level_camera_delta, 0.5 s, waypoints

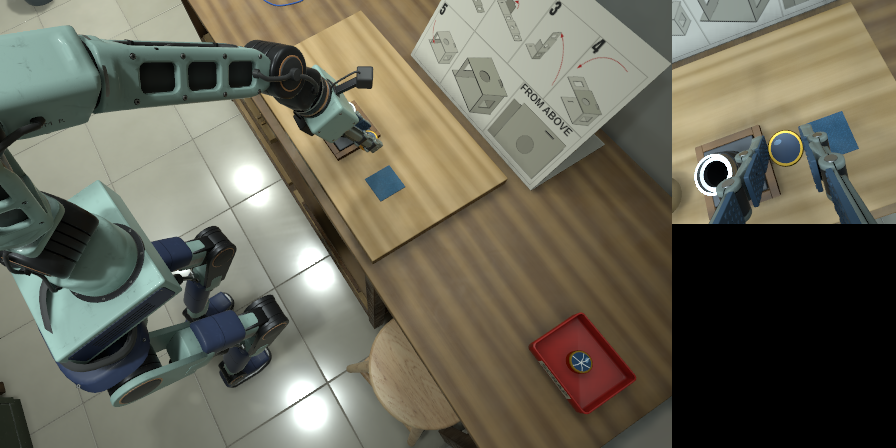R -1 684 442, 42 88 20, 43 0 -90, 36. Base. Camera 811, -8 93 36, 100 8 0

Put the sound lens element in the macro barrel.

R457484573500482501490 B500500500
